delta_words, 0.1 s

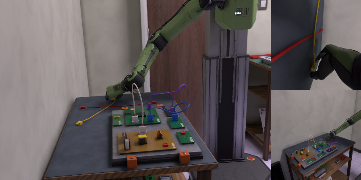R -149 475 1554, -18 57 80, -97 0 -22, 23, tips 15 20 125, 15 73 126, 6 44 74, -10 41 66. Base. Camera 1271, -1 27 96, 100 5 0

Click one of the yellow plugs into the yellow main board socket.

R right 3 up 10 near 9 tipaway 0 close 1t500500500i500500500m500500500r500500500
